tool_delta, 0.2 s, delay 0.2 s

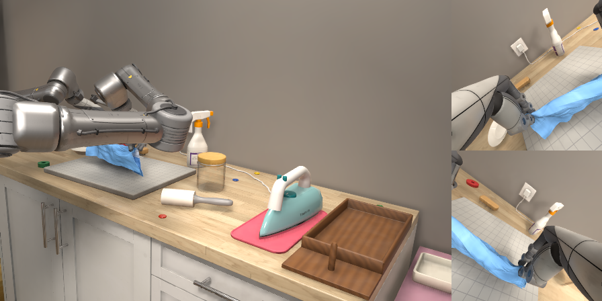R -290 345 1318, 1 100 2, 60 -2 80, 0, tips 16 33 133, 24 48 133, 4 49 134, -11 51 132. L -469 345 1455, 1 100 2, -60 2 -80, 0, tips 16 -37 133, 25 -49 134, 8 -51 135, -11 -51 131. Base. Camera 471, 1 25 97, 100 -5 0

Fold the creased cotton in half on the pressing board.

R500487481501499501500t503529489i496488494m501493496r500500500 L500512482499501501500t503473489i495513493m497508496r500500500 B500500500
